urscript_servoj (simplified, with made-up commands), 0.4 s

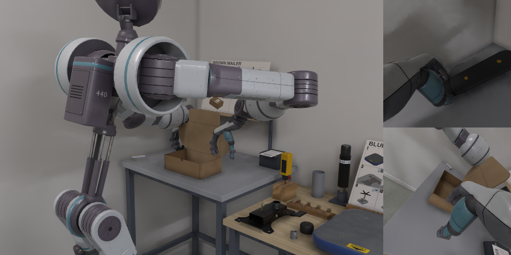R joints 99 31 -104 96 101 -40 -31, 636 60 138, 0 -1 -100, 4 100 -1, 90, tips 21 3 154, 30 113 155, 6 113 154. L joints 68 30 -36 42 8 -82 94, 860 587 30, 8 0 -100, 1 -100 0, 50, tips 21 -22 153, 30 -92 154, 6 -93 155. Torso joints 531. Base. Camera -732 -1121 637, 69 70 -21, 71 -70 0
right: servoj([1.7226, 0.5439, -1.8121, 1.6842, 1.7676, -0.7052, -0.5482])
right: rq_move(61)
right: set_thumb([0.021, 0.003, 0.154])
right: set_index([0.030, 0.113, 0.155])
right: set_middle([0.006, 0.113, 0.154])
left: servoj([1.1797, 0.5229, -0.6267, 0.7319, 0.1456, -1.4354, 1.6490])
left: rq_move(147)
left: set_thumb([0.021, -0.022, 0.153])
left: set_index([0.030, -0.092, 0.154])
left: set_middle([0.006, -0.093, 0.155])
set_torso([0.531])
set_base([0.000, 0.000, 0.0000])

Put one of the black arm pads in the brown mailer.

right: servoj([1.7267, 0.5429, -1.8096, 1.6819, 1.7696, -0.7085, -0.5493])
right: rq_move(62)
right: set_thumb([0.022, 0.003, 0.154])
right: set_index([0.030, 0.113, 0.154])
left: servoj([0.9955, 0.6498, -0.5683, 1.0657, 0.1831, -1.5674, 1.6898])
left: rq_move(187)
left: set_thumb([0.022, -0.028, 0.152])
left: set_index([0.030, -0.087, 0.154])
left: set_middle([0.006, -0.090, 0.154])
set_torso([0.530])
set_base([0.000, 0.000, -0.0009])
